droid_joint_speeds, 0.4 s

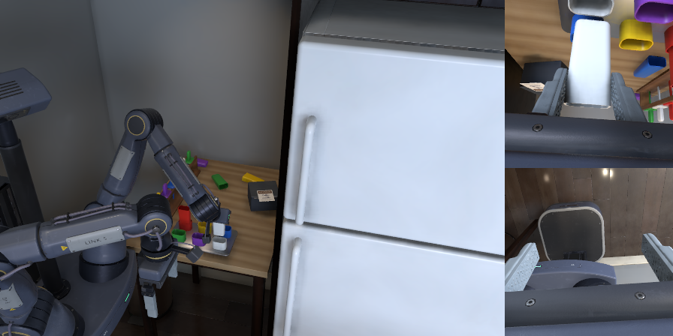R joints -10 14 19 79 -22 97 28, 418 -156 331, 0 0 -100, 0 -100 0, 110. L joints -4 21 1 115 -67 74 -45, 400 352 136, 0 68 -74, -100 0 0, 45. Torso joints 495. Base. Camera 743 -785 1114, -17 82 -54, 98 22 3

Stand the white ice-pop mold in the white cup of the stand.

[0.00, 0.00, 0.00, 0.00, 0.00, 0.00, 0.00, 0.00, -0.08, 0.10, 0.02, 0.02, -0.06, 0.06, 0.14, 0.63, 0.000, 0.000, 0.000, 0.000]
